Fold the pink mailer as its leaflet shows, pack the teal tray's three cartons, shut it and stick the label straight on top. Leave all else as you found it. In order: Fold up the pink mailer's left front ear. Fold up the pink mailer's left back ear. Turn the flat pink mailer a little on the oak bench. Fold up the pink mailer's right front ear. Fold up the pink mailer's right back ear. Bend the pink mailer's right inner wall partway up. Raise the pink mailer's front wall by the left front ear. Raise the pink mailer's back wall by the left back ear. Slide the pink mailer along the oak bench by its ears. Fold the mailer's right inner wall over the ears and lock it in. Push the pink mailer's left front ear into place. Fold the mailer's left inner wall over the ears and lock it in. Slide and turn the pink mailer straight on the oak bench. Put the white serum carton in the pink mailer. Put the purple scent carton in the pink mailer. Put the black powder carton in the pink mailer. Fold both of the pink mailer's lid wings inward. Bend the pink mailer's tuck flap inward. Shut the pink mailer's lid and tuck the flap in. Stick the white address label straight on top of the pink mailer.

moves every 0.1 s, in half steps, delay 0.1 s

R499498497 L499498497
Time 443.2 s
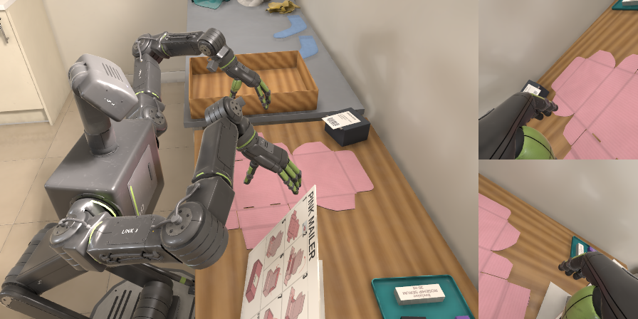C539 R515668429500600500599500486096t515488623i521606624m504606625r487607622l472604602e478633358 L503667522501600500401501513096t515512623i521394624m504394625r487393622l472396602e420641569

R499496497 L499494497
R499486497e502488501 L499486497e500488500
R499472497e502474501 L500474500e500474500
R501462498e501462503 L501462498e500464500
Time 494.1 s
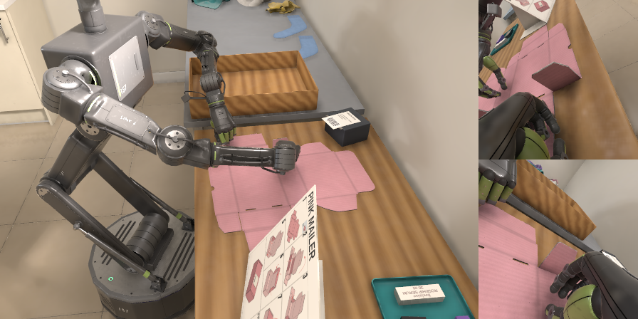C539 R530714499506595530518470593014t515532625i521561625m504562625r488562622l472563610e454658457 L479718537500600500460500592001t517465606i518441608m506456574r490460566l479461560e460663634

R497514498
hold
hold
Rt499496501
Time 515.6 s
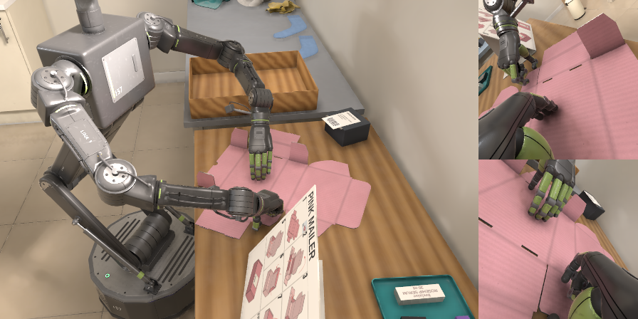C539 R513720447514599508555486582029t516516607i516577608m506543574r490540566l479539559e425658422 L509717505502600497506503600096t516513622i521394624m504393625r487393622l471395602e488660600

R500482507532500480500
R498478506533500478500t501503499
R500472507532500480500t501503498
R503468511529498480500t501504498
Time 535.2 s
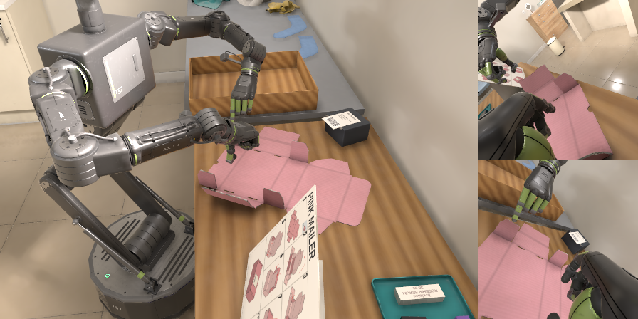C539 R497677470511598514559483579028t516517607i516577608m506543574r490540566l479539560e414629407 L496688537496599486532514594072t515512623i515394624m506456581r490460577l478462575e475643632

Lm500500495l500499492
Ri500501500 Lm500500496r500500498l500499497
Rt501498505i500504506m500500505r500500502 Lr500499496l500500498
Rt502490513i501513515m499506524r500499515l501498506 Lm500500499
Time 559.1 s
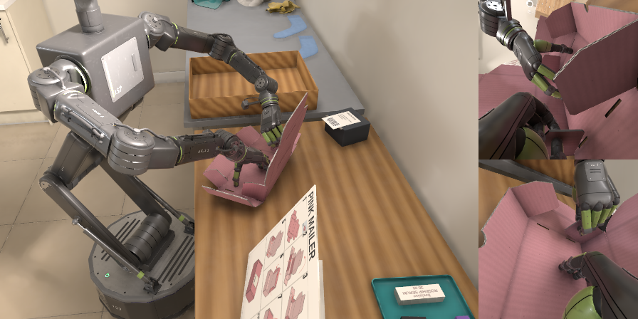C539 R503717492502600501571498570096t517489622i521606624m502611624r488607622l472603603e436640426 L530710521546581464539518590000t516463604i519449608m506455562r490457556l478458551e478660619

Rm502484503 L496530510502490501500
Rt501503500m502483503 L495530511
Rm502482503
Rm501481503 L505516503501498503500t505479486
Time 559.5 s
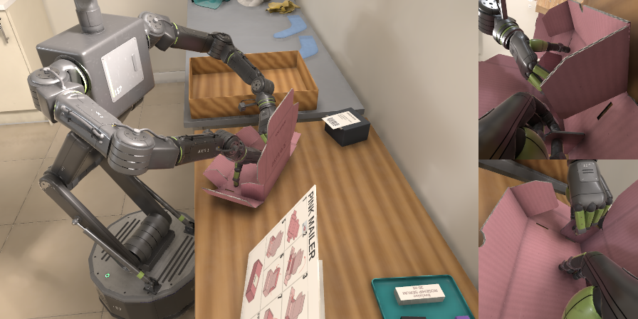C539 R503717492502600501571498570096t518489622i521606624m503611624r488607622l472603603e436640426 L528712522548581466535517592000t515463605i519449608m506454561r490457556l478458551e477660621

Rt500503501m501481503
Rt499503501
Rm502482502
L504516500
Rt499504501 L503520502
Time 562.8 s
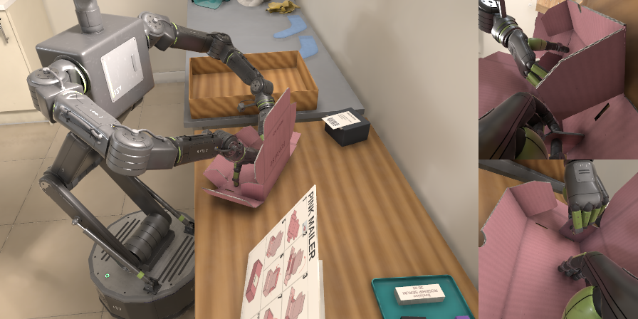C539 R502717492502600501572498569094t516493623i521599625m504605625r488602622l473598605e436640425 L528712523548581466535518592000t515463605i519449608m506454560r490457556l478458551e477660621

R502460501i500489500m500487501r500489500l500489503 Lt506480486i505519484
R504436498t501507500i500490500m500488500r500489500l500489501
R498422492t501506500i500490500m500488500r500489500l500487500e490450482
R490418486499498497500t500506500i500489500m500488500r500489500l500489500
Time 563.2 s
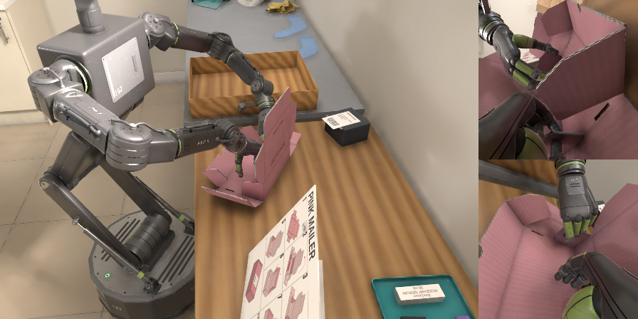C539 R502707492500600500571500570059t515511625i521583626m504587626r488587622l473583609e436635424 L528712523548581466535518592000t515463605i519449608m506454560r490457556l478458551e476660622

R470430484496492491500t500508500i500488500m500488500r500488500l500495500
R452446479494486487500t500508500i500494500m500488500r500488500l500495500
R441468477493482481500t500508500i500495500m500494500r500494500
R437486477491480477500t500504500m500496500r500496499
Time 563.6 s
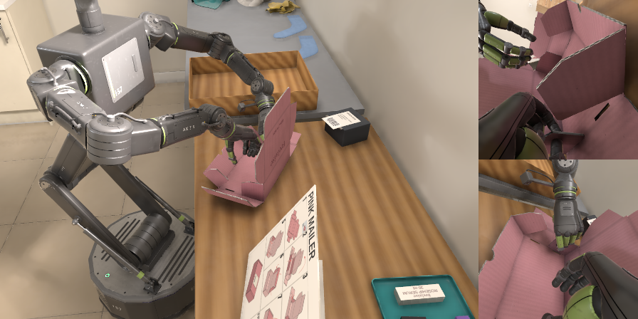C539 R495693488509600497566496575036t515520625i521572626m504572626r488573622l473574609e430625417 L528712523548581466535518592000t515463605i519449608m506454560r490457556l478458551e477660622

R434492477491480477500t500507498i500494499m500497499
R436492478491480477500t500501500i500499500m500499500r500498500
R442494480491480480500
R453496485493484484500i500502500
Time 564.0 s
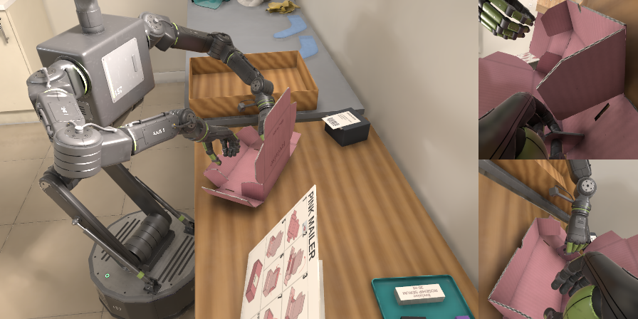C539 R481690483528596492552492585028t515525624i521568626m504569625r488570622l473572609e416625408 L528712523548581466535518592000t515463605i519449608m506454560r490457556l478458551e477660622

R475498491
R495500497498498499500
hold
hold
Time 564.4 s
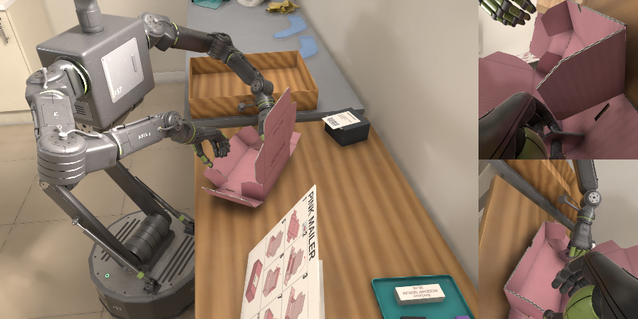C539 R476690481533594492547491588030t515524625i521569625m504569626r488570622l473572609e409626404 L528712523548581466535518592000t515463605i519449608m506454560r490457556l478458551e477660622

hold
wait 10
R503502499
R506504499
hold
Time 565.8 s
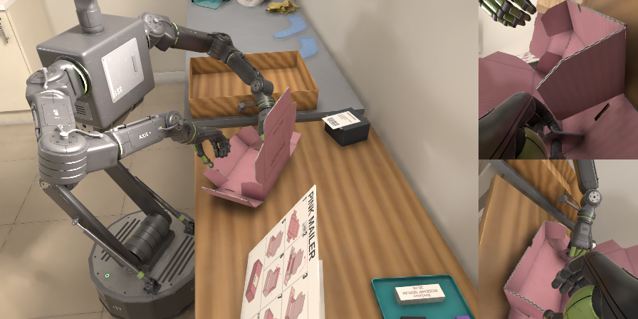C539 R477690481533594492547491588030t515524625i521569625m504569626r488570622l473572609e410626404 L528712523548581466535518592000t515463605i519449608m506454560r490457556l478458551e477660622

hold
R503514499t500504500i500498500m500497500r500497500l500498500
R503530499502500501500t500507500i500495500m500494500r500495500l500495500e505512503
R503538499r500495500l500495500
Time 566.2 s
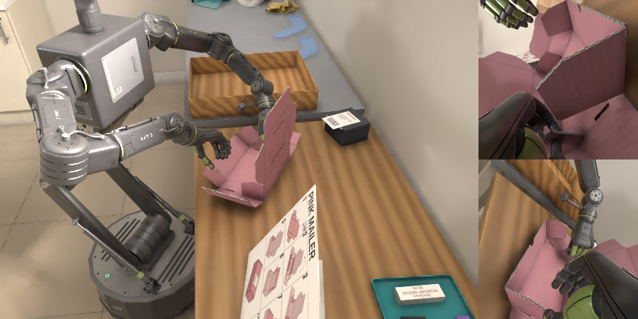C539 R477693481533594492548491588027t515526625i521568625m504568626r488568622l472571609e410627404 L528712523548581466535518592000t515463605i519449608m506454560r490457556l478458551e477660622

R504538498501500503500t500506500i500495500m500494500r500495500l500495500
R501538498t500501500i500495500m500494500r500495500l500495500
R503532499i500495500m500494500r500495500l500495500
R503518499i500495500m500494500r500494500l500495500
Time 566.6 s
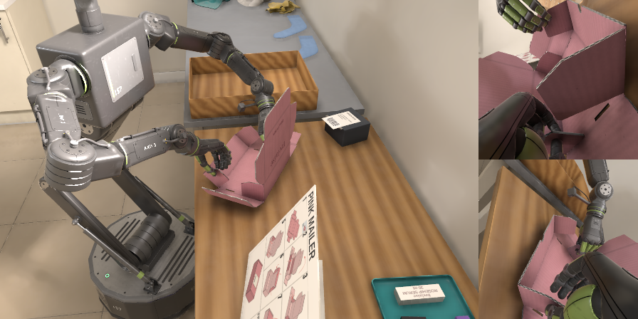C539 R477701481532595492548491587014t515532625i521562625m504560626r488561622l472564609e411631405 L528712523548581466535518592000t515463605i519449608m506454560r490457556l478458551e477660622

Ri500495500m500494500r500494500l500495500
Ri500495500m500494500r500494500l500495500
Ri500494500m500495500r500494500l500495500
R501500498i500494500l500495500
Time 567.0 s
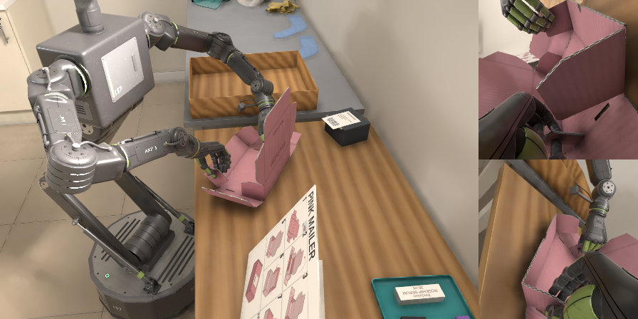C539 R477702481532595492548491587008t515531625i521556626m504552626r488554622l472558609e411633405 L528712523548581466535518592000t515463605i519449608m506454560r490457556l478458551e477660622

Rt501513497i500495498m500497498
Rt500507499i500497499m500500499l501498500
Rt500504500
Rt501514496i499491497m501494498r500496499l500495500
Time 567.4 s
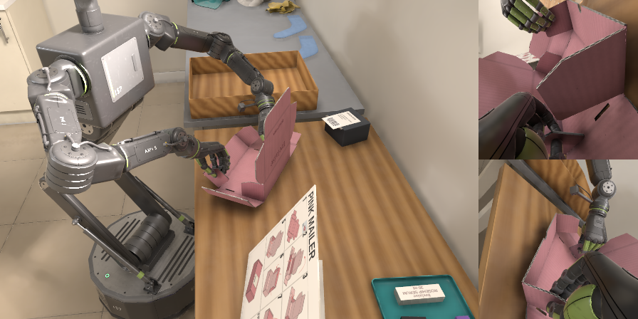C539 R477702481532595492548491587001t515535624i521551625m504551625r488551622l472554609e411633405 L528712523548581466535518592000t515463605i519449608m506454560r490457556l478458551e477660622

Rt504529487i498483492m501490495
Rt505538478i498478488m501487493r501494497
Rr501494497
Rt505538479i497478489m501487493
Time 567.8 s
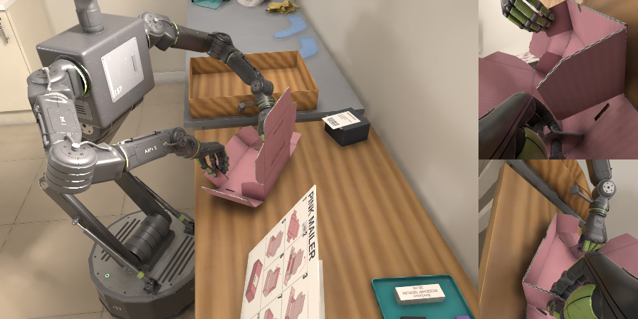C539 R477702481532595492548491588000t515537624i521549625m504549625r487549622l472549609e411633405 L528712523548581466535518592000t515463605i519449608m506454560r490457556l478458551e477660622

hold
hold
hold
R516502493505498510500
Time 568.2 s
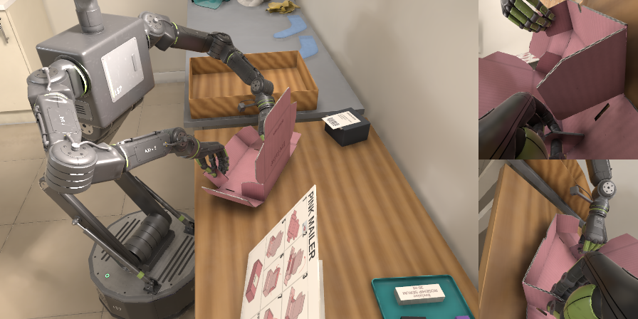C539 R477702481532595492548491588000t515537624i521548625m504548625r487549621l472549609e411632405 L528712523548581466535518592000t515463605i519449608m506454560r490457556l478458551e477660622

R530506486509496520500
R542506482511498521500e537460521 Le499510494
R544512478511500521500e526498514
R543520480512500522500e524530515
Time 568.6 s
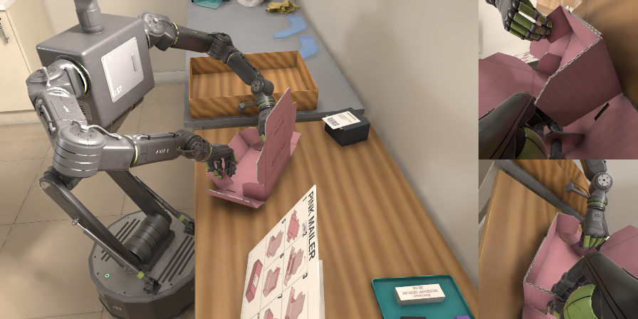C539 R482703479519598499547491588000t515537624i521548625m504549625r487549622l472549609e417625408 L528712523548581466534518592000t515463605i519449608m506454560r490457556l478458551e477660621

R538526481511498521500e519546514
R530534486508498517500e518548513
R521534489505500510500e512536510 Le501506498
R508524495502500504500e504522505
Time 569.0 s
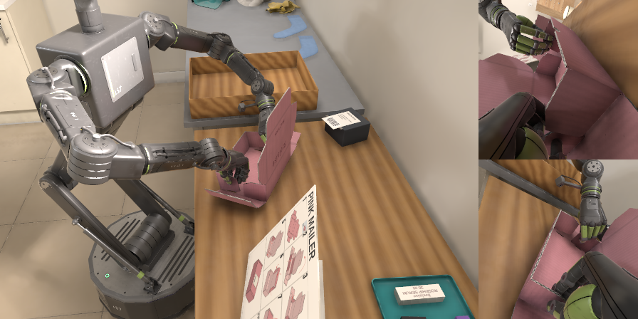C539 R489707476505600507548491587000t515537624i521548625m504549626r487549622l472549609e421632411 L528712522549581466534518592000t515463605i519449608m506454560r490457556l478458551e477660621

hold
hold
R497518498
R496520495 L502518501
R495522492 L501518498
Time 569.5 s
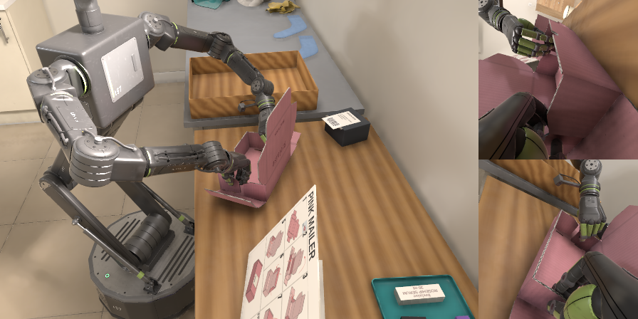C539 R490707475505600508548490587000t515537624i521548625m504549626r487549622l473548609e421634411 L528712522548581467534518592000t515463605i519449608m506454560r490457556l478458551e477660621

R491524487i497478488m502486491r502494497l498501500 L498516492
R488524481 L495516482
R485522474t505537480l497501501 L492516479
R483522470t504536480i497476487r501496498l501500500 L492518479
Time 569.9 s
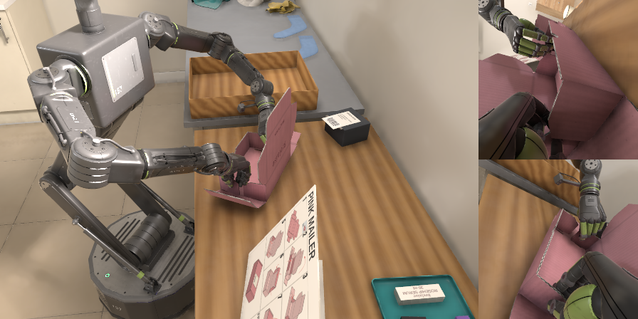C539 R489708474505600509548490587000t516538623i521550626m503549626r488548621l472549609e420635410 L528712521548581467534518592000t515463605i519450608m506454560r490457556l478458551e477660621

R483520468i497473486 L491518477
R483518468t502534481i497471485r499500500 L490518475
R485518467t500533482m502489493r500499500 L488518474
R486516470 L488518478
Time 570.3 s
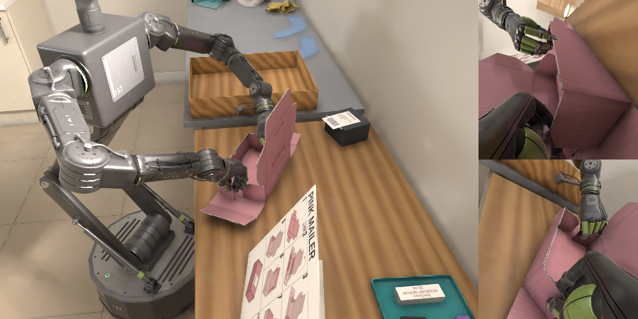C539 R487708469505599509548490587000t518540623i521553626m503547625r489544620l473549609e415636408 L527712517549581467533518593000t515463605i519449608m506454561r490457556l478458551e479661618

R488516478 L490518486
hold
hold
hold
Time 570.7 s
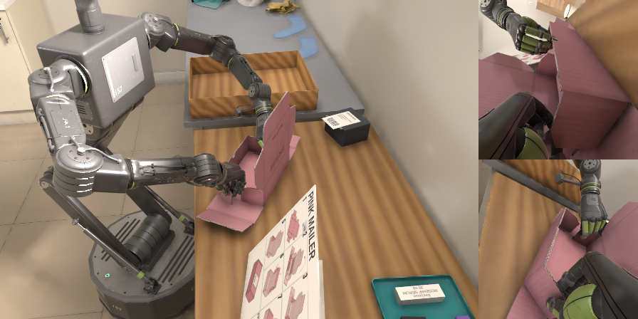C539 R486708465505599509548490587000t518540623i521553626m504547625r489543620l473549609e413636406 L526712514549581467533518593000t515463605i519450608m506454561r490457556l478458551e479661617

R488514481t499532482i497470484 L489518484
R483514468e482502491 L483518470
R481514459e480498490 L480518464
R481514459t497532483m501490494e476504490 L480518464
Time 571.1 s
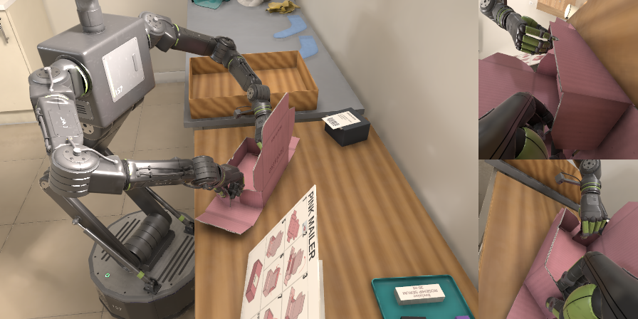C539 R484708462505600509548490587000t519540623i521553626m504547625r489543620l473549609e411636405 L525712511549581467533518593000t515463605i519449608m506454561r490457556l478458551e480662615

R480514461e478506491 L481518467
R481514462 L481518467
R481514462 L481518467
R483514463 L483518468
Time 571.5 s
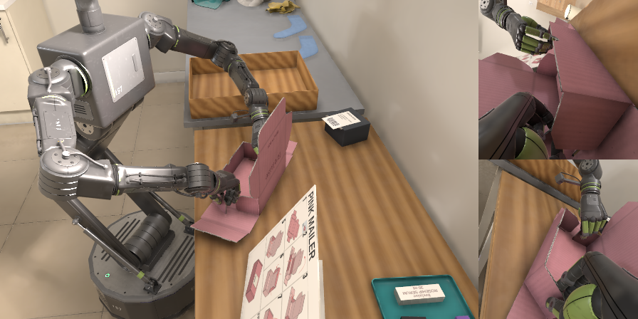C539 R481708455505600509548490587000t519540623i521553626m503546624r489543620l473549609e406636403 L522712504548581467533518593000t515463605i519449608m506454561r490457556l478458551e481664611

R485514474 L488518478
Rt496532483 L492518490
hold
hold
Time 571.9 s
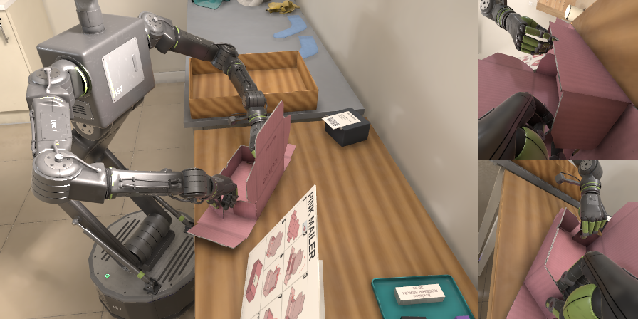C539 R480708452505599509548490587000t518540623i521553626m503546624r489543620l473549609e403636402 L520712501548581467534518592000t515463605i519450608m506454561r490457556l478458551e482666608

R489514484 L490518486
R483514470t495532483 L485518474
R481514462 L483518468
R481514462 L481518467
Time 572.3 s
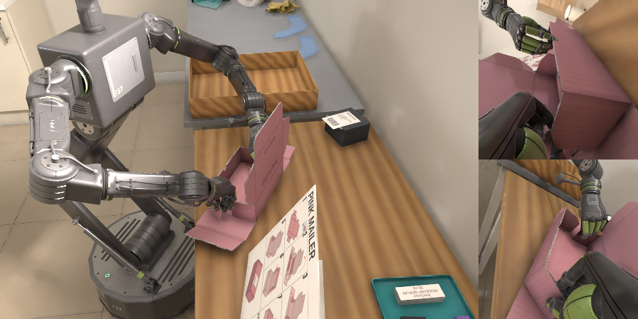C539 R479708449505600509548490587000t518540623i521553626m503546624r489543620l473549609e402636402 L519712498548581467534518592000t515463605i519449608m506454561r490457556l478458551e482667606

R481514462 L481518467
R483514463t494532483i496469483 L483518468
R483514463 L483518468
R483514468 L483518470
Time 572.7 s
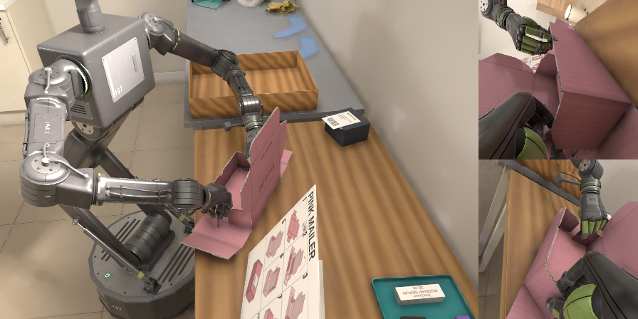C539 R476708442505600509548490587000t518540623i521553626m503546624r489543620l473549609e398637400 L516712491548581467533518593000t515463605i519449608m506454561r490457556l478458551e482670601

R492514486e500500500 L491518487
R502514508t493532483e512498503 L498520506
R508514521e520502506 L504520517502500501500
R507514523e516506505 L505520518
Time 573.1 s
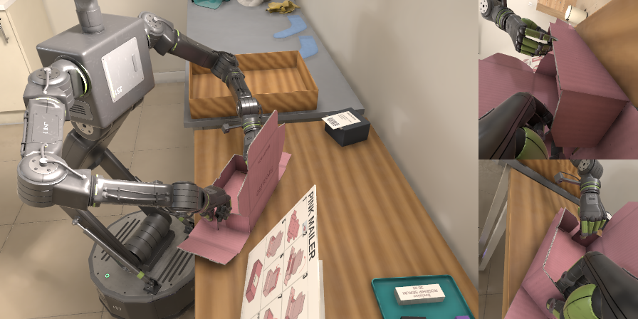C539 R476709441505600508548490587000t517539624i521551626m503547625r489544620l473549609e397636400 L515712489548581466534518592000t515463605i519450608m506454561r490457556l478458551e482671599

R503514518499498502500t494534482i496472485m502489493r500499499e514502504 L506520513
R500516514t505538478i497477488m502491494e510504504
hold
hold
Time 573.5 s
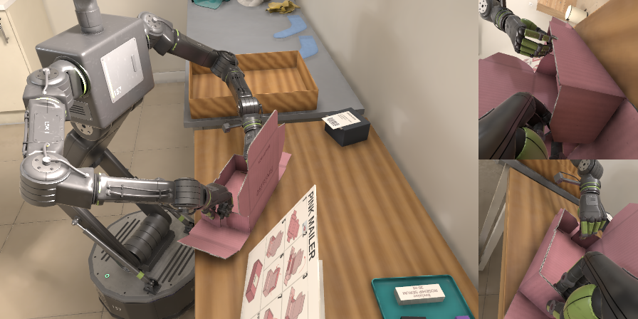C539 R477708443505600508548491587000t516537624i521549625m502547625r488545620l473549609e399636401 L515712490548581466534518592000t515463605i519450608m506454561r490457556l478458551e482670600

hold
R497516505
R498516506
R503514511 L506518513
R507512516501498503500 L508516517503498502500
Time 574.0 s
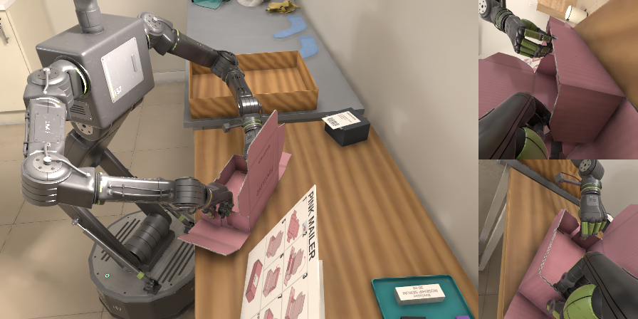C539 R477708443506600508547491588000t516537624i521549625m502548625r488546620l473549609e399636401 L515712490548581466534518592000t515463605i519450608m506454561r490457556l478458551e482670600

R504514512 L509518515
R500516507 L505520508
R498516503
hold
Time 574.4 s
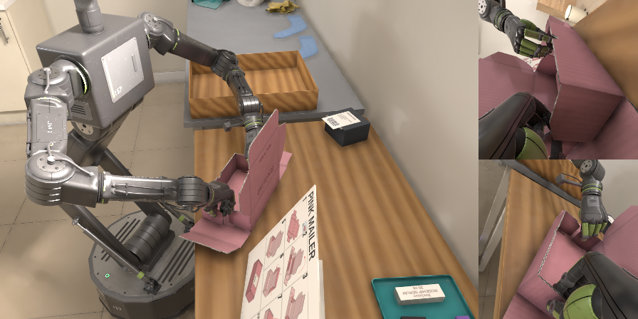C539 R478708444506600508546490588000t516537624i521549625m502548625r488546621l473549609e400636401 L516712492549581467533518592000t515463605i519450608m506454561r490457556l478458551e482670601

Rt504538479m503489493
hold
Le502496501
Le513480501
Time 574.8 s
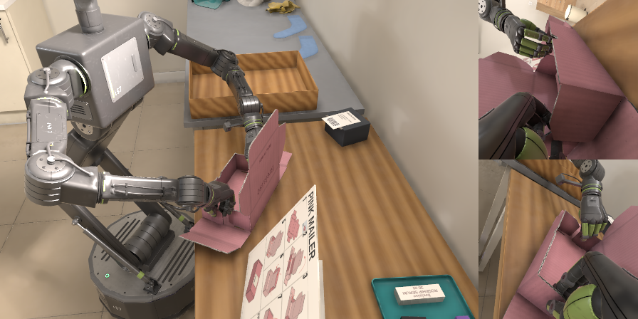C539 R478708444506600508546490588000t516537624i521549625m504548625r488546621l473549609e400636401 L516712492549581467533518592000t515463605i519450608m506454561r490457556l478458551e482670601

Le523466501
Le524460499
Le524458496
Le523458493
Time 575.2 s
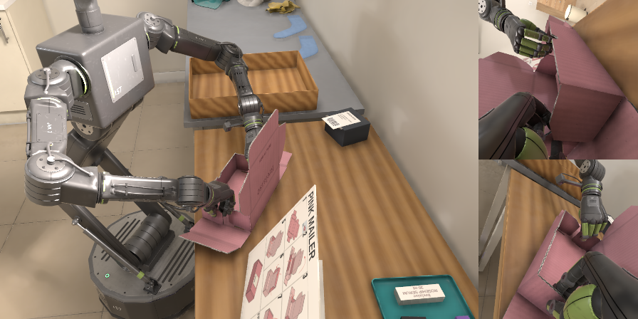C539 R478708444506600508546490588000t516537624i521549625m504548625r488546621l473549609e400636401 L516712491548581467534518592000t515463605i519450608m506454561r490457556l478458551e487663601

Le520464491
Le518466490
L503522507e516468489
Le510480492
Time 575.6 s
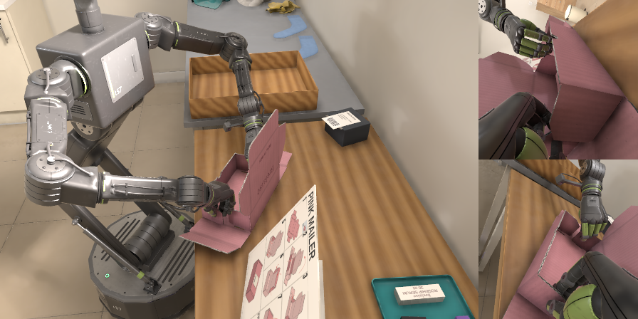C539 R478708444506600508546490588000t516537624i521549625m504548625r488546621l473549609e400636401 L516712491549581466534518592000t515463605i519450608m506454560r490457556l478458551e491653600

hold
hold
L501522506497496489500
Ri497479489r501495497 L501522506493494477500
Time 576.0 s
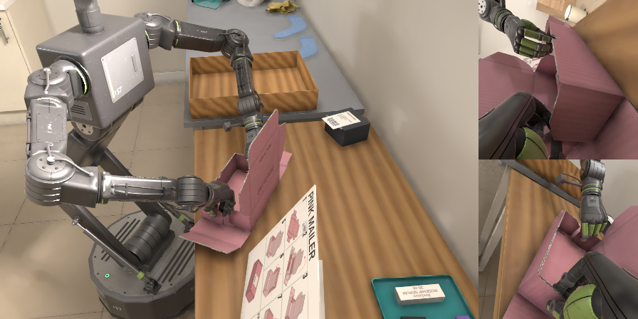C539 R478708444506600508546490588000t516537624i521549625m504548625r488546621l473549609e400636401 L516712491549580466534518592000t515463605i519450608m506454561r490457556l478458551e493650599

L501522506491492473500
L502522504491492473500
L504522505496494483500
L504520505499496494500
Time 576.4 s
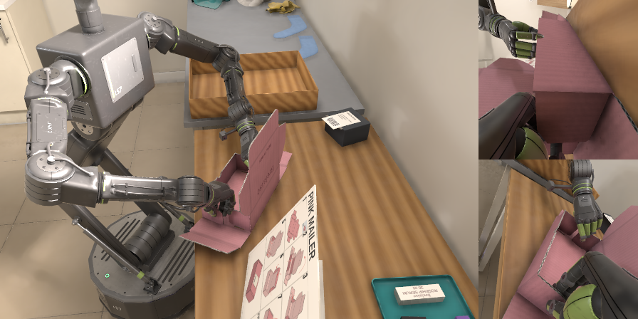C539 R478708444506600508546490588000t517537624i522549625m505548625r488547620l473549609e400636401 L516712491565566463534518592000t515463605i519449608m506454562r490457556l478458551e484666603

hold
hold
hold
Le505494496
Le515480495
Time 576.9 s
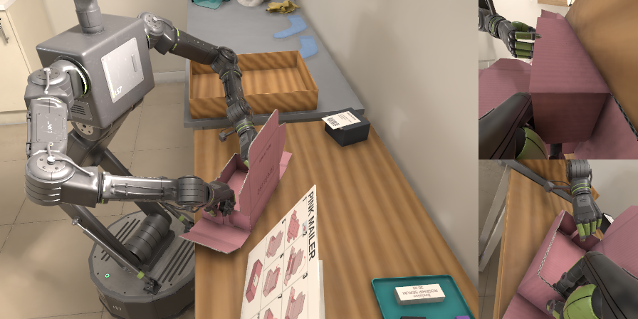C539 R478708444506600508546490588000t517537624i522549625m505548625r488547620l473549609e400636401 L516712491566565463533518593000t515463605i519449608m506454562r490457556l478458551e482668604

Le519474493
Le517476492
Le516476489
L506520506e516476489
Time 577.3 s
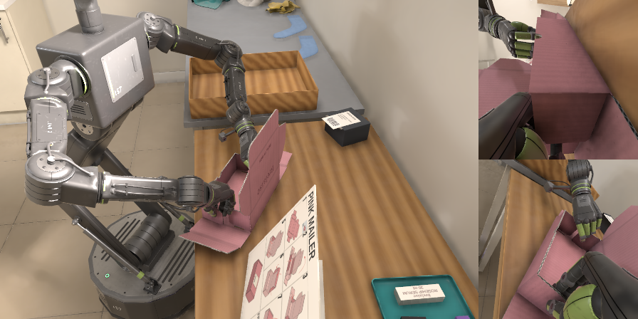C539 R478708444506600508546490588000t517537624i522549625m505548625r488547620l473549609e400636401 L516712491566565463533518593000t515463605i519449608m506454562r490457556l478458551e487661603

Le516476486
Le516476482
Le515474484
Le516474479
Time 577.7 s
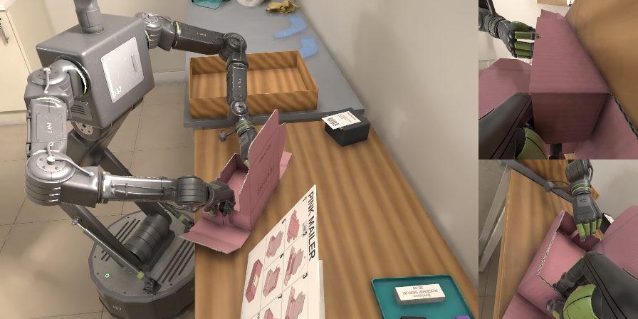C539 R478708444506600508546490588000t517537624i522549625m505548625r488547620l473549609e400636401 L516712491566565463533518593000t515463605i519449608m506454562r490457556l478458551e491653600

Le516472479
hold
L506520506502498501500
hold
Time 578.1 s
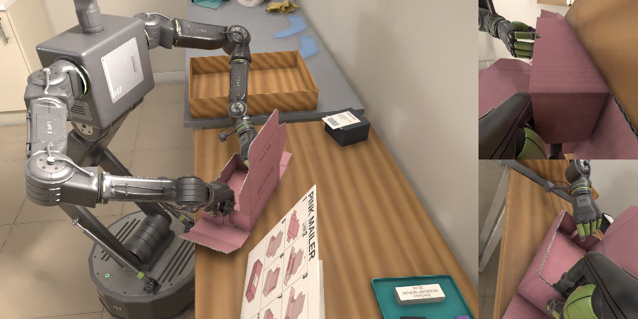C539 R478708444506600508546490588000t517537624i522549625m505548625r488547620l473549609e400637401 L516712491566565463533518593000t515463605i519449608m506454562r490457556l478458551e495646597

hold
L506522506497496486500e491530499
L506522506491492473500
Rt504537480i497479489 L504522505489492469500
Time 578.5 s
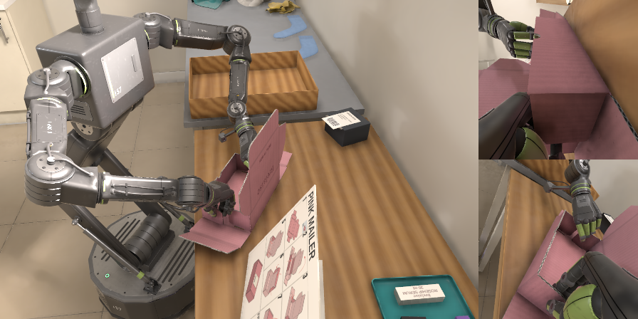C539 R478708444506600508546490588000t517537624i522549625m504548625r488547620l473549609e400636401 L516712491569562463533517593000t514463605i519449608m506454562r490457556l478458551e494647597

L504520505490492470500
L506520506494494480500
hold
hold
